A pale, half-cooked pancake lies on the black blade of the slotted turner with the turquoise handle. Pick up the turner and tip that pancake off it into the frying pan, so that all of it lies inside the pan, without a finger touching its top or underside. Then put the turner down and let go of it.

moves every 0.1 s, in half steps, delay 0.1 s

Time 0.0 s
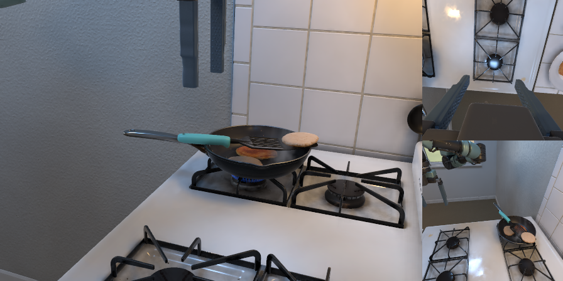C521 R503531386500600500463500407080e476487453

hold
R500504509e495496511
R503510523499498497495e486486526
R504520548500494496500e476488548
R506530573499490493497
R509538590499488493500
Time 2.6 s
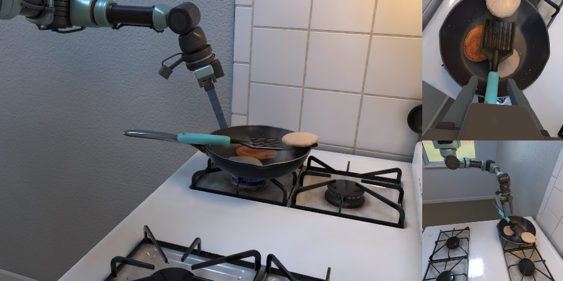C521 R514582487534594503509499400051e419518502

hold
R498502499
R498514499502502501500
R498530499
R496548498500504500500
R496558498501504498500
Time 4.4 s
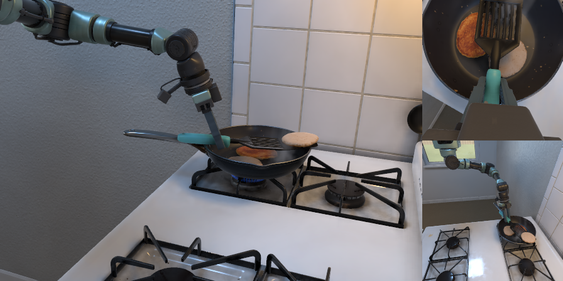C521 R513595487534594503507501400023e418525501

R497484501
R496476500e495494502
R494472499e492492503
R494476499e492492503
R498482499
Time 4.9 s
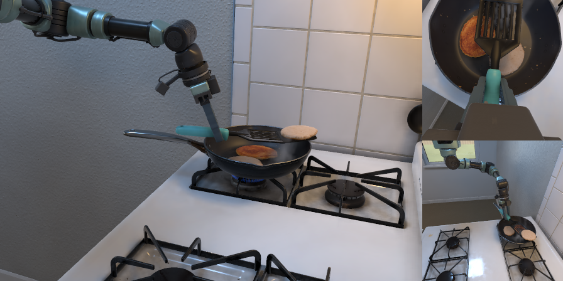C521 R512590487534594503507501400023e417523501

R498490499
hold
hold
hold
R495496497499500502500
R487490494499502506500
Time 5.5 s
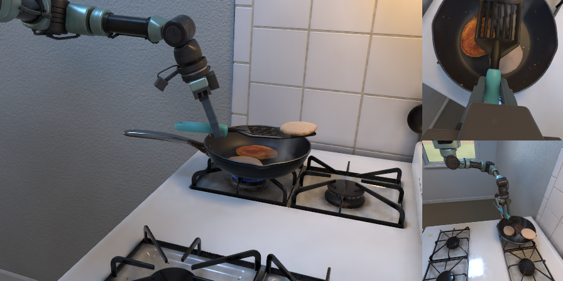C521 R511588487534594503507501400023e416522502

R476484491499502513500
R466480487498502519500
R466476487497502521500
R471476487498502523500
R481478493499502526500
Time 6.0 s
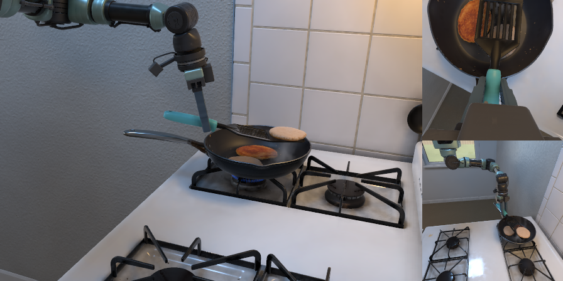C521 R503582483516599501505500400023e420515502

R495478497498502528500
R504474500498500532500
R513470501500500533500
R519464502498500532500
R520458500499500530500
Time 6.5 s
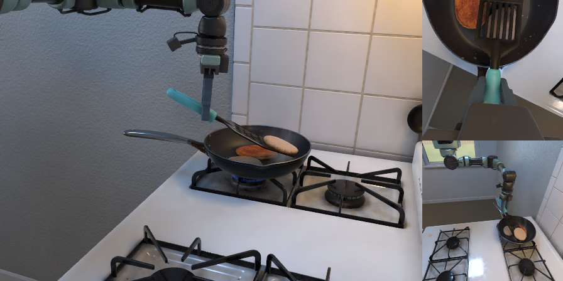C521 R504576483489599499504500400023e434508499

R515456500500500529500
R508458502499500526500
R494464499499500522500e544472472
R480472500501500518500e518470484
R467478500500500513500e498474499
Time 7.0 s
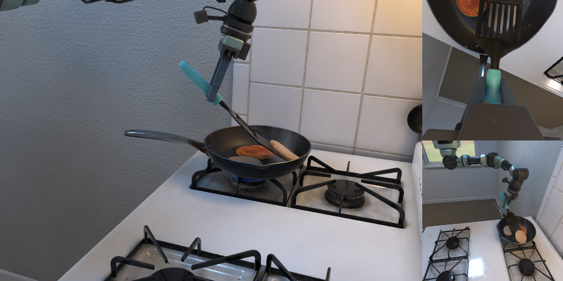C521 R505565483464593498504500400023e452501489

R459484499498500508500e479474512
R457484498e469474519
R459482499499500502500
R470482499500500500500
R480486500
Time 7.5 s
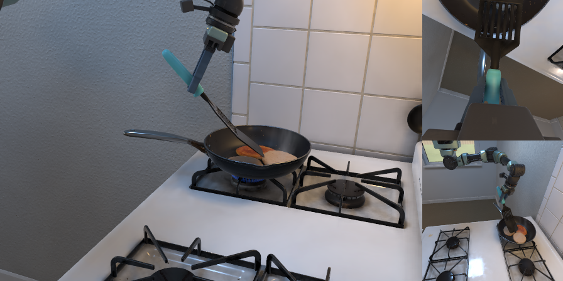C521 R494560483459591498504500400023e447494492

hold
R498498499
hold
hold
R497498497500502496500
R493498490501504489500
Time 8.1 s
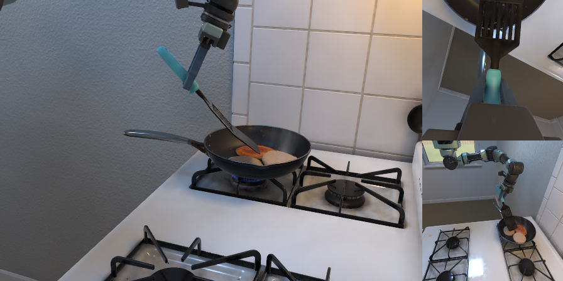C521 R493558483460592498504500400023e444493493

R487496481500508480500
R484496473499512473500
R493506464498516471500
R506520454497518472500
R522538442495518473500
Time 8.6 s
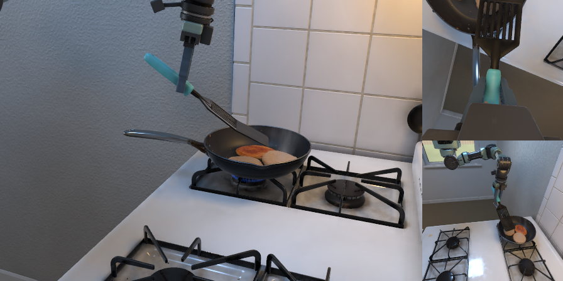C521 R490560474483599501491500400023e431492499

R537554433493518472500
R543562430493520472500
R543562430496520472500
R541564431495518473500
R539568434494518475500
